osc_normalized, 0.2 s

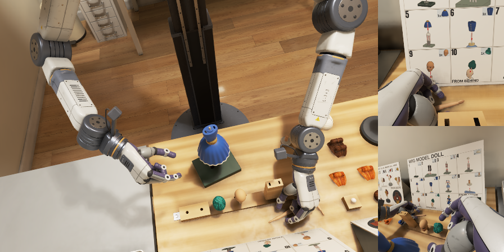R 506 -142 192, -7 82 -57, 100 9 0, 29, tips 15 16 124, 15 77 125, 6 44 74, -10 40 66, -21 40 59. L 638 125 22, 16 -54 -83, -96 -26 -2, 15, tips 15 -26 124, 15 -68 126, 6 -44 74, -10 -40 66, -21 -39 60. Base. Camera 855 -56 861, -57 -3 -82, 16 97 -15

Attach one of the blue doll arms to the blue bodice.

[0.000, 0.000, 0.000, 0.000, 0.000, 0.000, 0.41, 0.000, 0.000, 0.000, 0.000, 0.000, 0.000, 0.000, 0.000, 0.000, 0.000, 0.000, 0.000, 0.000, 0.000, 0.000, 0.000, -0.009, -0.017, 0.000, 0.000, 0.000, 0.70, 0.000, 0.000, 0.000, 0.000, 0.000, 0.000, 0.000, 0.000, 0.000, 0.000, 0.000, 0.000, 0.000, 0.000, 0.000, 0.000, 0.000, 0.000]
